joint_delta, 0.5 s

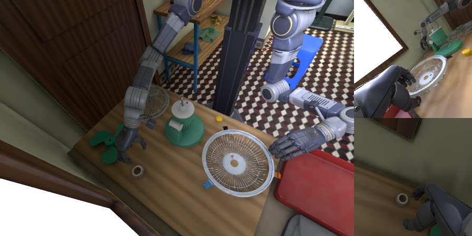R joints 10 60 -51 55 25 -65 47, 696 -78 82, 2 18 -98, 98 -19 -1, 60, tips 15 9 124, 24 84 125, 6 84 125, -10 41 66, -21 39 60. L joints 69 17 -10 93 74 -104 -75, 396 369 90, 39 -33 -86, -66 55 -51, 39, tips 15 -20 124, 21 -74 125, 4 -74 125, -12 -75 122, -27 -77 109. Torso joints 567. Base. Camera 788 240 686, -44 -38 -82, -56 82 -8

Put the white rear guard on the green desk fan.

R415553527324508596528501t500500500i500500500m500500500r500499500l500500500 L500499500499500500499501t500501500i500500500m500500500r500499500l500500500 B500500500
